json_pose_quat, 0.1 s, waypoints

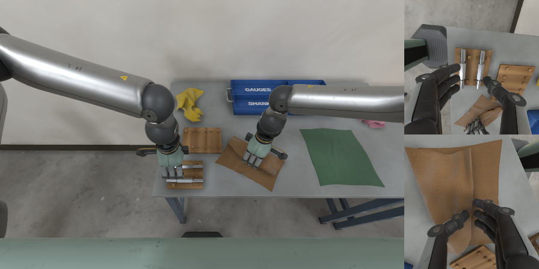R 452 -207 36, -6 4 -100, -82 57 7, 7, tips 0 -13 145, 23 12 147, 0 11 147, -23 11 147. L 391 92 120, 7 0 -100, 100 1 7, 43, tips 0 31 145, 23 -30 147, 0 -30 147, -23 -30 147. Base. Head 0 54. Camera 128 -1 672, 58 0 -81, 0 -100 0
{"right": {"position": [0.452, -0.207, 0.036], "rotation": [0.019, 0.464, -0.885, -0.032], "gripper": 0.007, "thumb": [0.000, -0.013, 0.145], "index": [0.023, 0.012, 0.147], "middle": [0.000, 0.011, 0.147], "ring": [-0.023, 0.011, 0.147]}, "left": {"position": [0.391, 0.092, 0.120], "rotation": [0.027, 0.704, 0.709, 0.026], "gripper": 0.043, "thumb": [0.000, 0.031, 0.145], "index": [0.023, -0.030, 0.147], "middle": [0.000, -0.030, 0.147], "ring": [-0.023, -0.030, 0.147]}, "base": [0.000, 0.000, 0.000], "head": [-0.001, 0.949]}

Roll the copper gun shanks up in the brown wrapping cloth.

{"right": {"position": [0.452, -0.206, 0.030], "rotation": [0.019, 0.466, -0.884, -0.032], "gripper": 0.008, "thumb": [0.000, -0.014, 0.145], "index": [0.023, 0.012, 0.146], "middle": [0.000, 0.012, 0.147], "ring": [-0.023, 0.012, 0.146]}, "left": {"position": [0.390, 0.092, 0.120], "rotation": [0.031, 0.704, 0.709, 0.030]}, "base": [0.000, -0.001, 0.000], "head": [-0.003, 0.949]}
